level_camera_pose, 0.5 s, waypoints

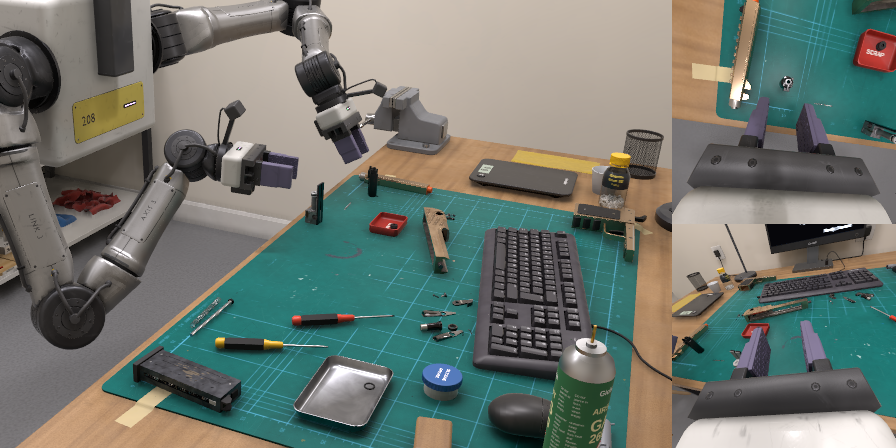R -61 425 1239, 99 7 -14, -14 -1 -99, 40. L 62 468 1504, 47 86 -17, -34 0 -94, 36. Base. Camera 554, 2 38 92, 100 -5 0
R485606560599507486486499401040 L515617626547586483466500406036 B500500500

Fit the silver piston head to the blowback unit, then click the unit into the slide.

R484621586591500458458499409040
